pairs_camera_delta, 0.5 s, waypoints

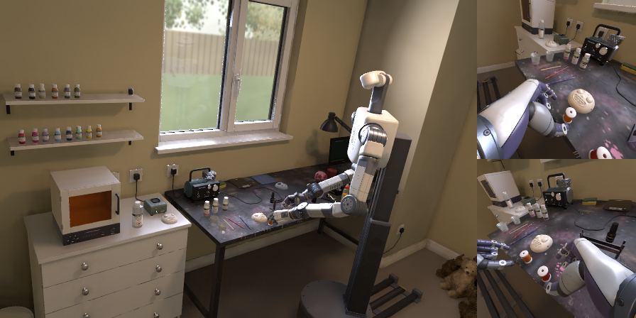R 309 320 2289, -47 82 -33, -82 -28 49, 38, tips 15 10 125, 15 83 126, 6 44 75, -10 40 66, -21 39 59. L 213 352 2167, -27 42 87, 95 1 30, 38, tips 15 -10 125, 15 -83 126, 6 -44 74, -10 -40 66, -22 -39 59. Base. Camera 1097, 11 -94 -33

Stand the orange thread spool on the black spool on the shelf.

R: position x=-24 y=+46 z=-13 rotation rx=+0.1 ry=+0.0 rz=+0.0 grip=-13 thumb thumb_x=+0 thumb_y=+9 thumb_z=-1 index index_x=+0 index_y=-10 index_z=-1 ring ring_x=+0 ring_y=+1 ring_z=+0 little little_x=+1 little_y=+0 little_z=+0 | L: position x=-15 y=+26 z=+44 rotation rx=-0.1 ry=+0.0 rz=-0.1 grip=-11 thumb thumb_x=+0 thumb_y=-9 thumb_z=+0 index index_x=+1 index_y=+10 index_z=+0 middle middle_x=+0 middle_y=+0 middle_z=+1 ring ring_x=+0 ring_y=+0 ring_z=+0 little little_x=+0 little_y=+0 little_z=+0 | base forward=+0 left=+0 turn_left=+0.0
